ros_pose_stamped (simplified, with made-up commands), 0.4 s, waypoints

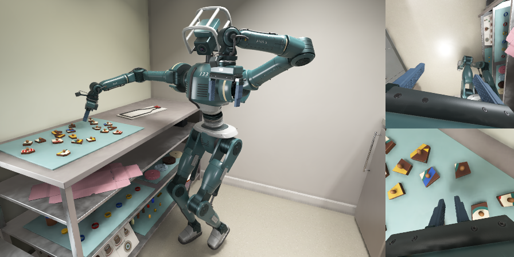R 552 -552 928, 38 -12 -92, -30 -96 0, 22. L 318 375 1180, 0 0 -100, 0 -100 0, 110. Base. Camera 912 889 1335, -62 -71 -32, -76 65 3
right_pose: {position: {x: 0.5523, y: -0.5521, z: 0.9279}, orientation: {x: 0.968, y: -0.147, z: 0.203, w: 0.031}}
right_gripper: {position: 0.0221}
left_pose: {position: {x: 0.3181, y: 0.3751, z: 1.1796}, orientation: {x: -1.000, y: -0.001, z: -0.001, w: 0.000}}
left_gripper: {position: 0.1100}
base: {forward: 0.0000, left: 0.0000, turn_left: 0.000}

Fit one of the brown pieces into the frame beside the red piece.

right_pose: {position: {x: 0.5522, y: -0.5521, z: 0.9277}, orientation: {x: 0.968, y: -0.147, z: 0.203, w: 0.031}}
base: {forward: 0.0974, left: 0.0497, turn_left: 0.000}
